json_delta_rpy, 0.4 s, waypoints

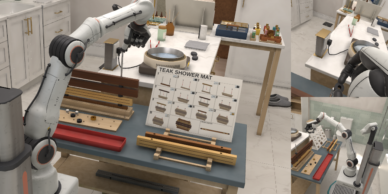R 702 -99 345, -1 34 -94, 100 1 0, 7, tips 25 46 154, 26 84 157, 9 64 89, -15 61 79, -31 59 72. Base. Camera -881 -625 856, 88 23 -41, 28 -96 7

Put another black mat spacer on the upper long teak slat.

{"arm": {"position": {"x": 0.4, "y": 9.4, "z": -2.1}, "grip": 0.00, "thumb": {"thumb_x": 0.3, "thumb_y": 5.8, "thumb_z": -2.1}, "index": {"index_x": 1.0, "index_y": -6.0, "index_z": -2.6}, "middle": {"middle_x": 0.0, "middle_y": 0.0, "middle_z": -0.1}, "ring": {"ring_x": -0.4, "ring_y": 0.5, "ring_z": -0.5}, "little": {"little_x": 0.7, "little_y": -0.1, "little_z": 0.0}}, "base": {"forward": -0.2, "left": 0.1, "turn_left": 0.0}}
